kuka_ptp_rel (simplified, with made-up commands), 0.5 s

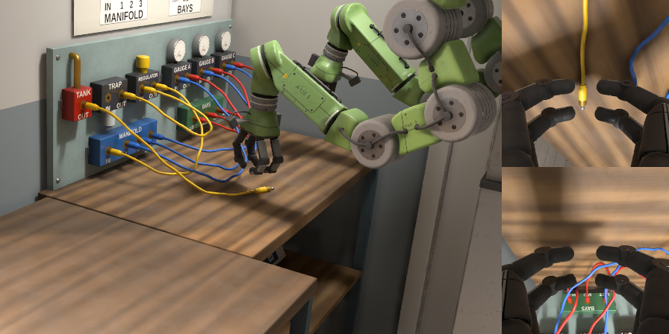R joints 0 -47 86 90 58 -145 -32, 430 -200 139, 31 0 -95, 0 100 0, 23, tips 19 -19 131, 18 19 131, -18 19 130, -18 -19 131. L joints -12 -36 81 71 61 -150 -137, 423 128 57, 5 0 -100, 87 -50 5, 22, tips 18 19 131, 18 -19 131, -18 -19 131, -18 19 131. Torso joints 699. Base. Camera -221 1525 589, 40 -86 -32, -89 -45 9

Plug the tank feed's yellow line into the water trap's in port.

R: GRIP(22.9)
L: PTP_REL {A1 -0.01, A2 1.33, A3 0.71, A4 -3.68, A5 1.18, A6 -1.49, A7 1.10}
L: GRIP(21.7)
